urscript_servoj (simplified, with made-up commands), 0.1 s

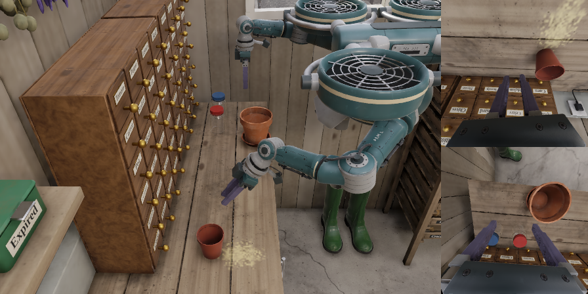R joints 94 45 -80 62 -94 103 -164, 421 -315 222, 0 0 -100, 0 100 0, 80. L joints 69 57 -78 97 -124 58 -128, 480 263 128, 57 -3 -82, -8 99 -9, 22. Torso joints 627. Camera 412 1024 894, 8 -79 -60, -100 -6 -5
right: servoj([1.6340, 0.7886, -1.3900, 1.0765, -1.6386, 1.7902, -2.8570])
right: rq_move(0)
left: servoj([1.2021, 1.0029, -1.3594, 1.6853, -2.1723, 1.0135, -2.2348])
left: rq_move(184)
set_torso([0.627])

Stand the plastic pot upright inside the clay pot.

right: servoj([1.6343, 0.7878, -1.3903, 1.0756, -1.6392, 1.7903, -2.8572])
left: servoj([1.1798, 1.0582, -1.3416, 1.5339, -2.0979, 0.9104, -2.3498])
